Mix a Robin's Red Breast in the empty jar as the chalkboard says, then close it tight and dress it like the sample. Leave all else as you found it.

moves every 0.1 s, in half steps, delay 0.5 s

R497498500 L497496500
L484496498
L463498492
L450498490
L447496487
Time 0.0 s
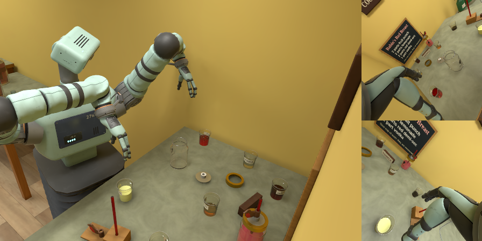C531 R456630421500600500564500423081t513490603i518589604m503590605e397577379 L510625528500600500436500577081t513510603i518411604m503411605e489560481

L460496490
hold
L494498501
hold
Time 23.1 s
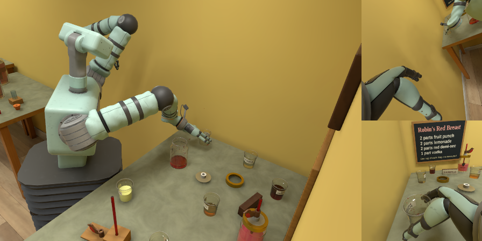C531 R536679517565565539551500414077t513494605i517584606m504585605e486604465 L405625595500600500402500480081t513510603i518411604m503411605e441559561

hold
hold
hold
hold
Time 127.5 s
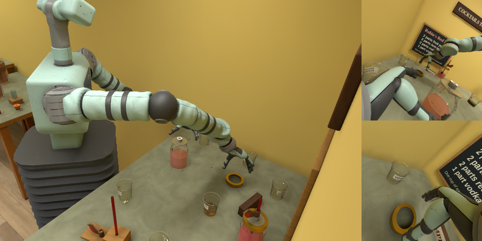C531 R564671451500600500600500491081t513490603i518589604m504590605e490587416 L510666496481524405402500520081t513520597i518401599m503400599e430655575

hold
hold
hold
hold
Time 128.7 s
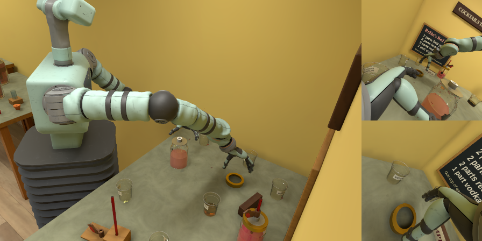C531 R564671451500600500600500491081t513490603i518589604m504590605e490587416 L510666496481524405402500520081t513520597i518401599m503400599e430655575

hold
hold
hold
hold
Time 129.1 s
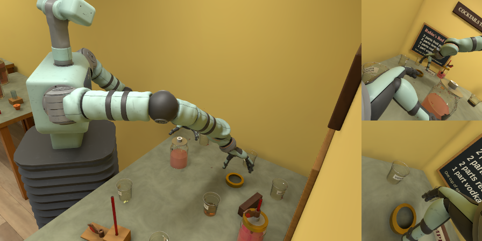C531 R564671451500600500600500491081t513490603i518589604m504590605e490587416 L510666496481524405402500520081t513520597i518401599m503400599e430655575

hold
hold
hold
hold
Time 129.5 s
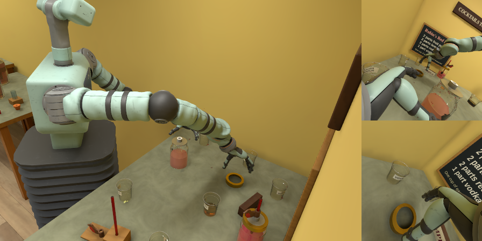C531 R564671451500600500600500491081t513490603i518589604m504590605e490587416 L510666496481524405402500520081t513520597i518401599m503400599e430655575

hold
hold
hold
hold
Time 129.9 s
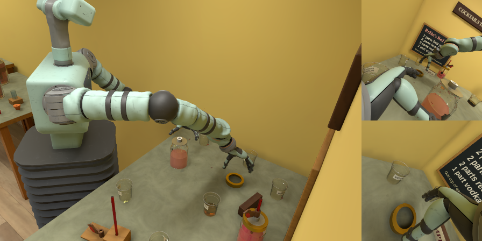C531 R564671451500600500600500491081t513490603i518589604m504590605e490587416 L510666496481524405402500520081t513520597i518401599m503400599e430655575

hold
hold
hold
hold
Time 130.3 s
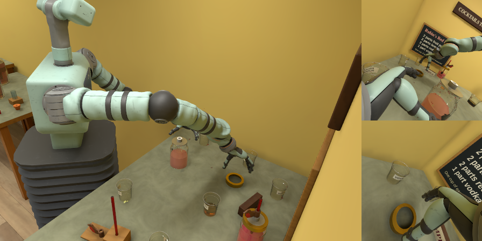C531 R564671451500600500600500491081t513490603i518589604m504590605e490587416 L510666496481524405402500520081t513520597i518401599m503400599e430655575

R497518500
R497540500
R497550500
R497548500502500501500
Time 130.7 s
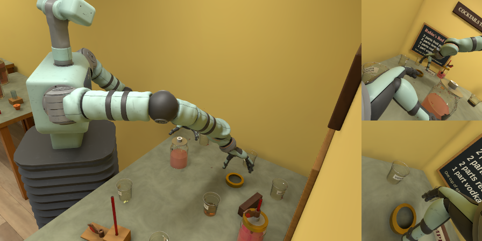C531 R564671451500600500600500491081t513490603i518589604m504590605e490587416 L510666496481524405402500520081t513520597i518401599m503400599e430655575

R497540500
R497528500
R497514500
hold
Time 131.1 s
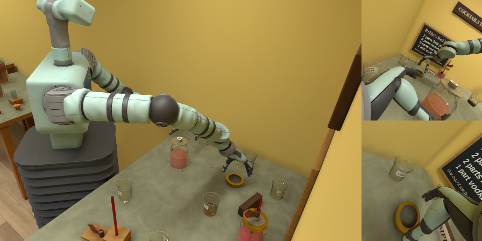C531 R564679451500600500600500491081t513490603i518589604m504590605e491592417 L510666496481524405402500520081t513520597i518401599m503400599e430655575

hold
hold
hold
Rt500505501i500496501m500498500
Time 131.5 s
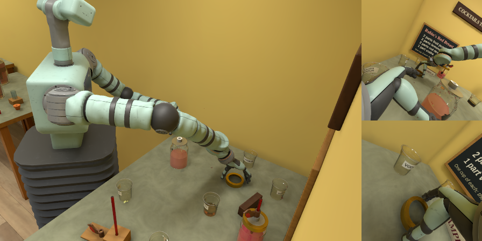C531 R564686451499600500600501491081t513490603i518589604m504590605e491598419 L510665496481524405402500520081t513520597i518401599m503400599e430655575

Rt500513501i500490501m500492500
Rt500510501i500486501m500488500
Rt500508501i500488500m500488500
Rt500504501i500499500m499500500
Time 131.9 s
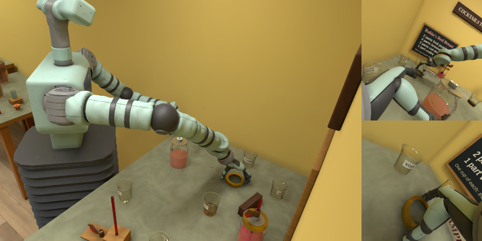C531 R564686451499600500600501491081t513490603i518589604m504590605e491598419 L510666496481524405402500520081t513520597i518401599m503400599e430655575

Rt500513501i500496501m500501500
Rt500522500i500492501m500500501
Rt501523499i499487501m500495500
Rt501520499i499485501m500493500
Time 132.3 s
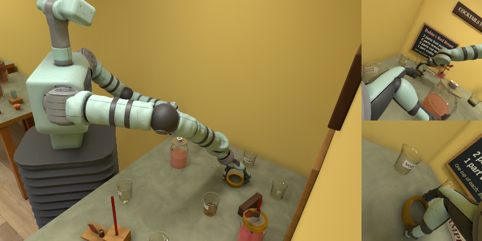C531 R564686451499600500600501491069t513498604i518579605m504580605e491598419 L510666496481524405402500520081t513520597i518401599m503400599e430655575

Rt502520499i499483501m500492500
hold
hold
R497470500498500499500
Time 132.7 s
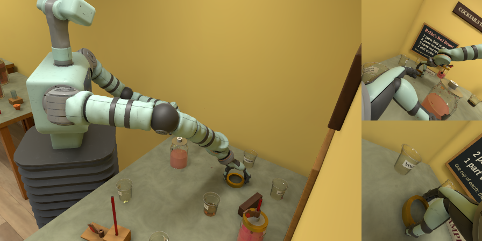C531 R564686451499600500600501491067t512502605i518582605m503582605e491598419 L510665496481524405402500520081t513520597i518401599m503400599e430655575

R499438502
R507408508498504499500
R514390518500506500500
R513380530500508500500
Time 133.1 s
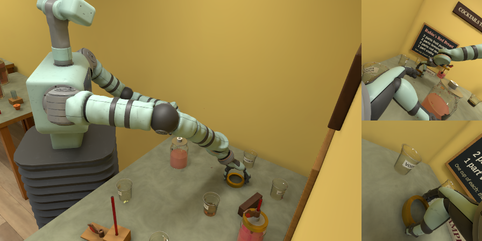C531 R564686451499600500600501491067t513502604i518581605m503581605e491598419 L510666496481524405402500520081t513520597i518401599m503400599e430655575

R507380540500512500500
R488386549500516500500
R462398554500516500500
R427420553500516500500
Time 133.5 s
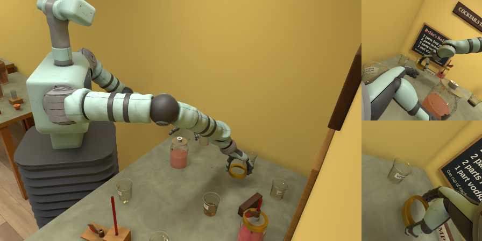C531 R566668453500600500599500489067t513502604i518581605m503581605e490586418 L510665496481524405402501520081t513520597i518401599m503400599e430655575

R399444547500518500500
R384470538499516502500
R377494530499514502500
R376510524499512502500
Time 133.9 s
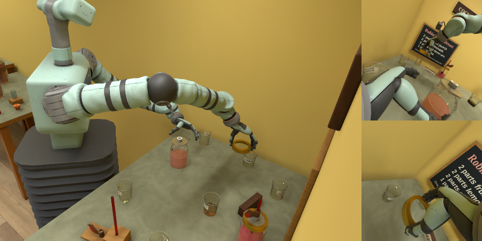C531 R564644464501600500598499478067t513502604i518581605m503581605e487571423 L510666496481523405402500520081t513520597i518401599m503400599e430655575

R377522520500510503500
R378536515500510503500
R383546512500508503500
R407554507499506502500
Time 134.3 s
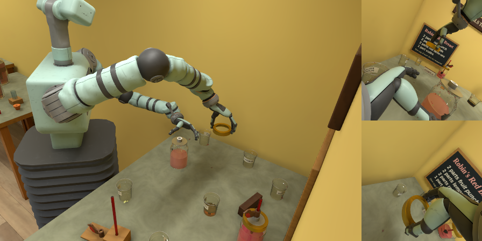C531 R540637472501600500594499467067t513502604i518581605m503581605e481557425 L510665496481523405402501520081t513520597i518401599m503400599e430655575

R434556505
R463540502502502501500
R486516499
hold
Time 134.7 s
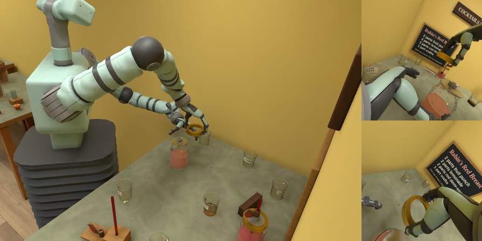C531 R514644476501600500592499460067t513502604i518581605m503581605e479552430 L510665496481523405402500520081t513520597i518401599m503400599e430655575

hold
hold
hold
hold
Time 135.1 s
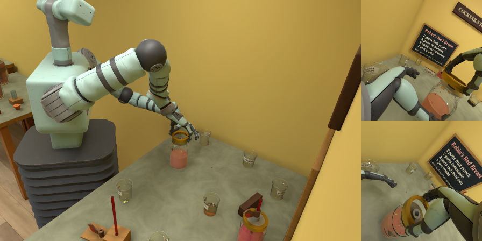C531 R506653477501600500591499458067t513502604i518581605m503581605e480556435 L510666496481523405402500520081t513520597i518401599m503400599e430655575

hold
hold
R500498497
hold
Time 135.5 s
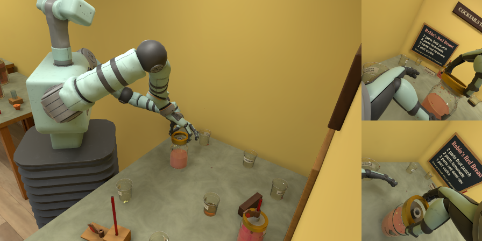C531 R505653477501600500591499458067t513502604i518581605m503581605e480556435 L510665496481523405402501520081t513520597i518401599m503400599e430655575

hold
hold
L493506470t500496503i500505503m500505503
L485516441
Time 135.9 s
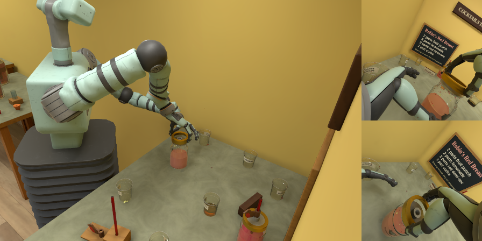C531 R506653477500600500591500458067t513502604i518581605m503581605e480556435 L510666496481523405402500520081t513520597i518401599m503400599e430655575

L481520428
R497498498 L483520430m500501500
L486518439t500498500i500504501m500502500
L488514453500498500500t500501499i501500500m500500501
